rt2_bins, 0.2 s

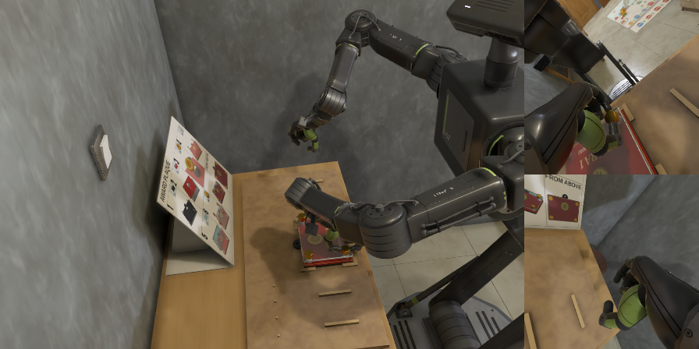R 443 -303 130, 0 0 -100, 64 -77 1, 21, tips 17 22 106, 17 72 108, 7 43 74, -10 41 65, -21 39 60. L 385 71 42, 0 0 -100, 100 -9 0, 9, tips 18 -29 105, 18 -63 107, 6 -43 72, -10 -40 63, -21 -39 57. Base. Camera 550 970 992, 2 -80 -59, -99 6 -11

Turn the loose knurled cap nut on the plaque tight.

0 128 128 128 128 128 128 200 128 128 128 128 128 128 128 128 128 128 128 128 128 128 128 127 128 128 128 128 49 255 128 127 128 128 129 128 128 128 126 128 128 127 128 128 126 128 128 128
